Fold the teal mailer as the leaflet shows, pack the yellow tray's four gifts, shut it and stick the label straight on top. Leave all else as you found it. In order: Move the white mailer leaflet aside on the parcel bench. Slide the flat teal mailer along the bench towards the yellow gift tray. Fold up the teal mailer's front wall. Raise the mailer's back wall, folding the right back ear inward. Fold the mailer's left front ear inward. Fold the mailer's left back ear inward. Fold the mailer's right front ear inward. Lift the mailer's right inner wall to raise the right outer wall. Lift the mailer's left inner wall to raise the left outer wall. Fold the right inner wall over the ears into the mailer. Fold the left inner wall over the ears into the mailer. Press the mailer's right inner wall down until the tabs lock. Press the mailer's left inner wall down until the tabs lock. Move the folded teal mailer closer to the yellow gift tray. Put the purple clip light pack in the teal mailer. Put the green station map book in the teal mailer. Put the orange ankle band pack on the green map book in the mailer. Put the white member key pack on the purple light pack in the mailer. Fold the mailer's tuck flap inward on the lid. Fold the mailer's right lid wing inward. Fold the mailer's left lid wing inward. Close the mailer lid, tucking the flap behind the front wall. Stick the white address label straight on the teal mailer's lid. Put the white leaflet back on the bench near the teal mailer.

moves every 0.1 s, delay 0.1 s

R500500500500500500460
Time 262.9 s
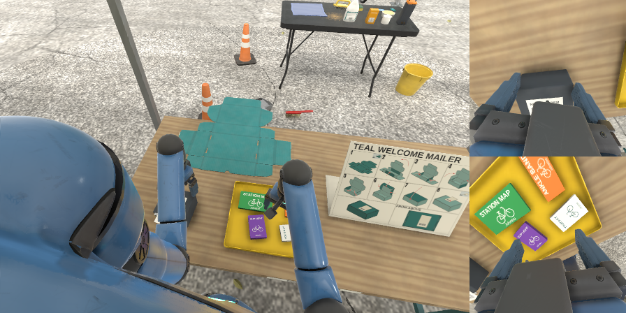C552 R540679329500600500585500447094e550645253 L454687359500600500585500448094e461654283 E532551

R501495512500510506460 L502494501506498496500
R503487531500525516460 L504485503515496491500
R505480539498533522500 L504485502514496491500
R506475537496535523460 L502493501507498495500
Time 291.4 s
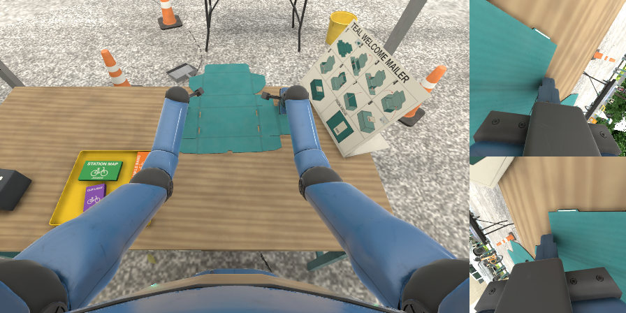C558 R550675425499576565501565424000e554627307 L442675421477576560473435571000e451627306 E500557

B499498500
B494493499
B484484500
B475475500
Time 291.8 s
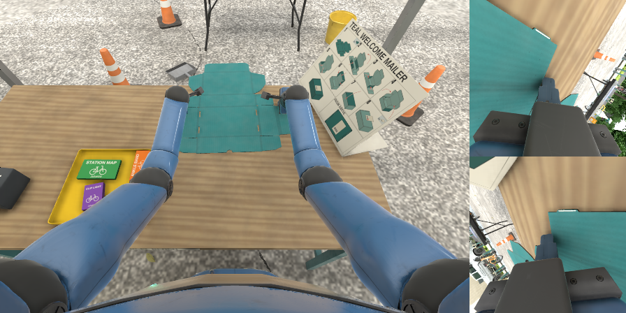C558 R551675424499576565501565424000e554627307 L442675421477576561473435571000e452627305 E500557

B471471499
B473472498
B479478499
B489488501
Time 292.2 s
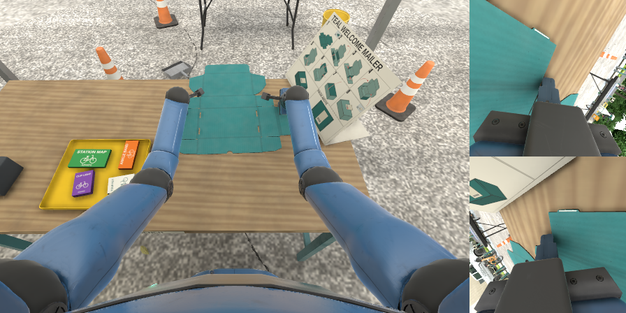C558 R549675425499576564501565424000e551627310 L441674421477576561473435571000e448628308 E500557

B495497501
B490500501
B477498501
B463495501
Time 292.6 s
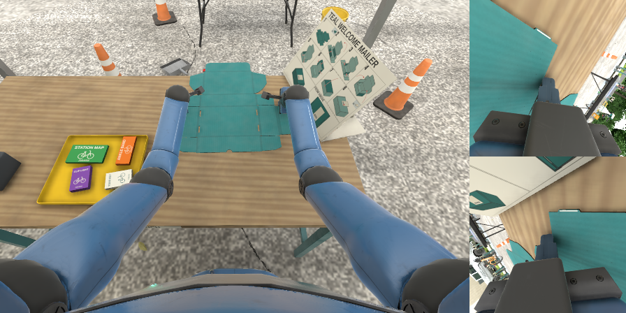C558 R551675424499576565501565424000e554627306 L443674421477576561473435571000e452627305 E500557

B452492501
B444491501
B440490500
B440490500
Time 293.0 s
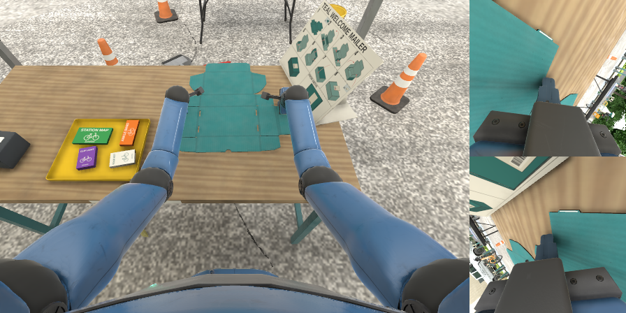C558 R550675425499576565501565424000e553627311 L442674421477576561473435571000e451627309 E500557

B443491501
B447492501
B453493501
B462494500
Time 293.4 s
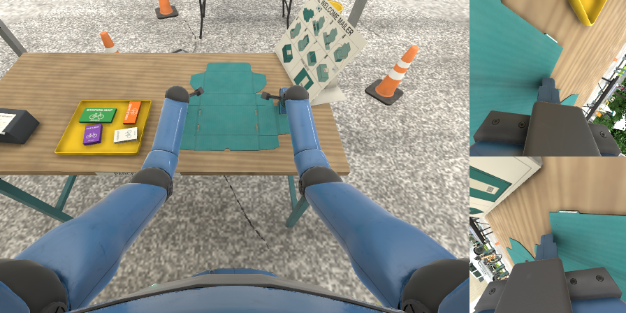C558 R550674425499576565501565424000e553627310 L442674421477576561473435571000e451627309 E500557

B473496500
B485497500
hold
hold
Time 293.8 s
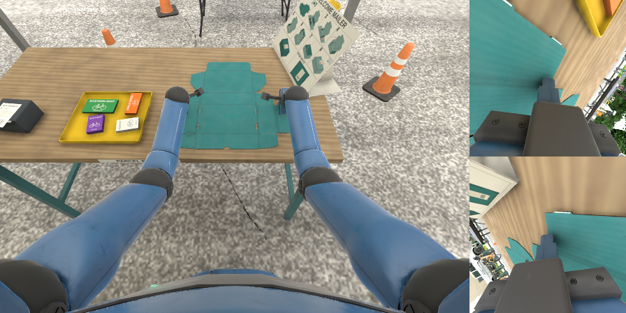C558 R550674425499576565501565424000e553627308 L442674421477576561473435571000e451627307 E500557

hold
hold
hold
R504502487 L505503489
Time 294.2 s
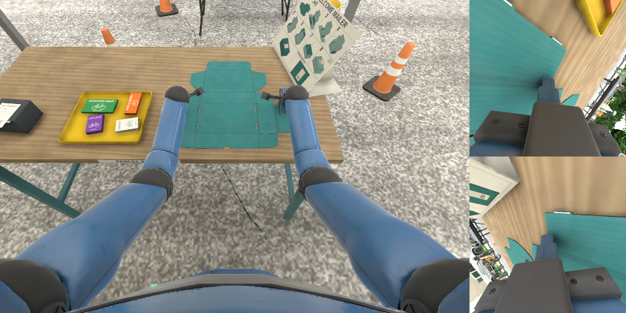C558 R550674425499576564501564424000e554627307 L442674421477576561473435571000e452627306 E500557

R508504473500501500500 L509505476499501500500
R509505467 L509506469
R507505465 L507506467
R506505465 L505506467
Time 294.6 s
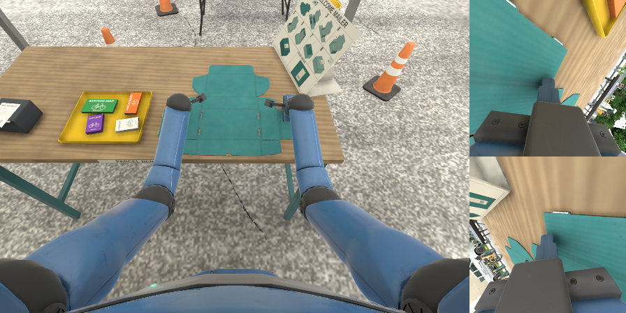C558 R553674414500576566501566424000e555635298 L445674411477576561474435571000e452635297 E500557

R505505469 L504506470
R504505481 L503506481
R502505493 L501506493
hold
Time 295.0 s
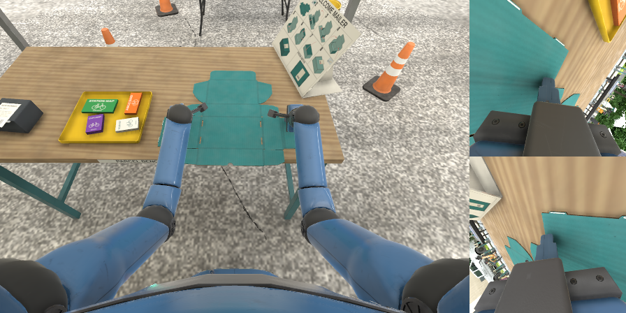C558 R555674403500575566501566425000e556643287 L447674402478575562474434571000e453642287 E500557

hold
R501488495499497501500 L501490499499502500500
R502474489499492503540 L504476496500505499540
R503472475502484505540 L511474485503511498500
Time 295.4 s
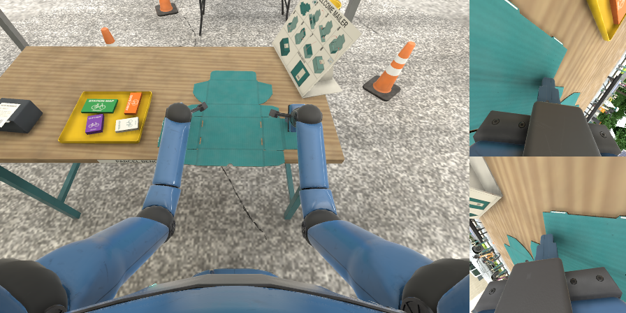C558 R555671401496576565502565424000e556643285 L448671400479576562475435572000e453642286 E500557

R503480456503477507540 L518484469507518498500
R502490442504471509540 L524491454511525498500
R500497433505468510531 L528496444515529498500
R498504431506467511500 L529498440517529497500
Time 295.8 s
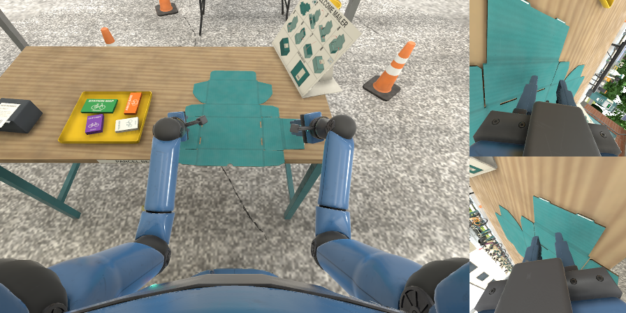C558 R556665380464571561522569431035e561648273 L456665385503568573495427568040e450649270 E500557

R497511431506466512500 L529498438518527496500
R497521434506467515500 L528501437519525496500
R496529438507468517500 L527507439518522495500
R497537443509470519500 L527519446516517493500
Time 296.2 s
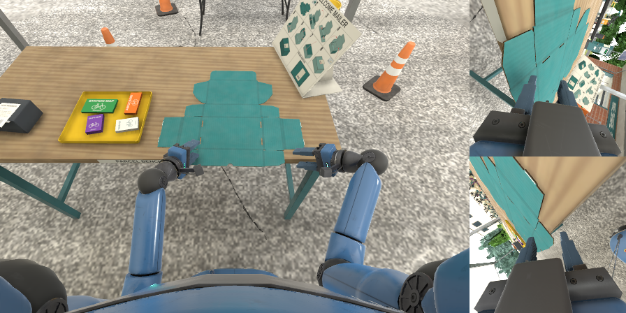C558 R555672351426555539536581454044e564652258 L469665357537545581514411543040e448653235 E500557

R499539451510473520500 L526532455514513493500
R500525471506484513500 L524546468510509495500
L523555481506505496500
R500501499500499500500 L522560492503502497500
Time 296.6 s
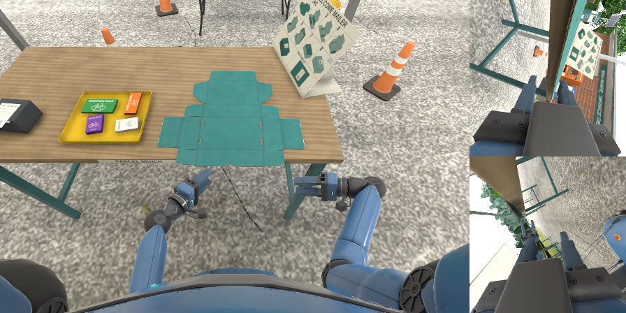C558 R554684334407532518527593474044e566652257 L481681340555527579512404524040e448650215 E500557

L519559500
L511536501
R500500501 L504512500
hold
